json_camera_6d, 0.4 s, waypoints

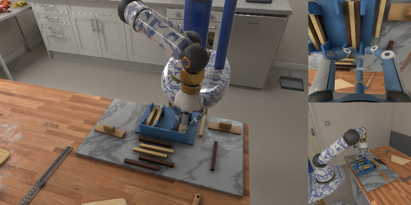R 108 74 757, 0 77 64, 69 47 -56, 29, tips 0 -23 146, 20 11 146, -19 11 146. Base. Camera 625, -3 -78 -63
{"arm": {"position": [0.108, 0.074, 0.757], "rotation": [0.727, -0.436, 0.530, 0.686, 0.467, -0.557], "gripper": 0.029, "thumb": [0.000, -0.023, 0.146], "index": [0.020, 0.011, 0.146], "middle": [-0.019, 0.011, 0.146]}, "base": [0.000, 0.000, 0.000]}

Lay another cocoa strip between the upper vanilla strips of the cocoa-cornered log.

{"arm": {"position": [0.189, 0.133, 0.713], "rotation": [0.968, -0.175, 0.178, 0.248, 0.602, -0.759], "gripper": 0.029, "thumb": [0.000, -0.023, 0.146], "index": [0.020, 0.011, 0.146], "middle": [-0.019, 0.011, 0.146]}, "base": [0.000, 0.000, 0.000]}
